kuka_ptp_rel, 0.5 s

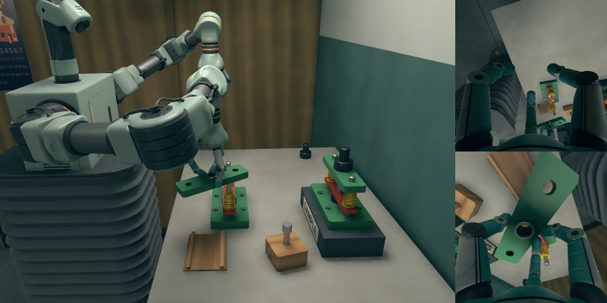R joints 100 35 -85 119 -117 117 108, 413 -126 173, 0 0 -100, -46 89 0, 44, tips 0 -44 147, 13 19 141, -12 19 142. L joints 118 58 -87 111 -120 140 19, 404 312 289, 0 0 -100, 96 29 0, 62, tips 0 39 146, 34 -19 146, -34 -20 147. Torso joints 351. Base. Camera 464 -913 563, -1 92 -38, 100 0 -3

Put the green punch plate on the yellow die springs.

R: PTP_REL {A1 1.14, A2 -5.02, A3 -2.12, A4 -3.78, A5 1.56, A6 -3.23, A7 -17.13}
R: GRIP(29.4)
R: SET_index({index_x 1.1, index_y -1.0, index_z 0.1})
R: SET_middle({middle_x -1.4, middle_y -1.5, middle_z 0.6})
L: PTP_REL {A1 -0.10, A2 0.05, A3 0.07, A4 0.14, A5 0.01, A6 -0.07, A7 0.13}
L: GRIP(62.2)
